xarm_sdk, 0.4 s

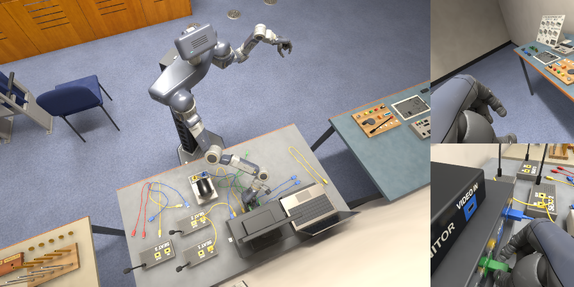R 623 -427 127, 43 -37 -83, -65 -76 0, 0, tips 12 39 123, 16 60 126, 7 45 63, -10 43 56, -22 42 51. L 413 471 475, 47 2 -88, -61 -72 -34, 14, tips 15 -27 124, 15 -67 125, 6 -43 74, -10 -40 66, -22 -39 60. Base. Camera 535 -709 1477, -20 38 -90, 88 47 0
right.set_servo_cartesian([623.3, -426.7, 127.0, 179.8, -34.2, -40.5])
right.set_gripper_position(0)
right.move_thumb(11.5, 38.7, 123.0)
right.move_index(15.8, 60.1, 126.0)
right.move_middle(6.6, 44.8, 63.1)
right.move_ring(-9.9, 43.3, 56.0)
right.move_little(-21.7, 41.6, 51.0)
left.set_servo_cartesian([412.6, 471.2, 474.7, -159.0, -19.0, -47.2])
left.set_gripper_position(120)
left.move_thumb(14.7, -26.8, 124.4)
left.move_index(15.2, -67.4, 125.2)
left.move_middle(6.2, -43.3, 74.2)
left.move_ring(-9.9, -39.9, 66.0)
left.move_little(-21.5, -39.4, 59.9)
base.move(0.0, 0.0, 0.0)

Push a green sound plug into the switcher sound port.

right.set_servo_cartesian([623.5, -426.2, 128.0, 179.9, -34.3, -40.4])
right.set_gripper_position(21)
right.move_thumb(11.4, 35.7, 123.2)
right.move_index(15.2, 63.3, 125.9)
right.move_ring(-10.0, 43.5, 55.9)
right.move_little(-21.4, 41.5, 51.0)
left.set_servo_cartesian([412.5, 471.7, 474.4, -159.0, -19.0, -47.2])
left.set_gripper_position(121)
left.move_thumb(14.2, -26.7, 124.7)
left.move_index(15.0, -67.1, 125.1)
left.move_middle(6.5, -43.6, 74.4)
left.move_ring(-9.9, -39.9, 66.1)
left.move_little(-20.9, -39.6, 59.4)
base.move(-0.1, 0.1, 0.0)
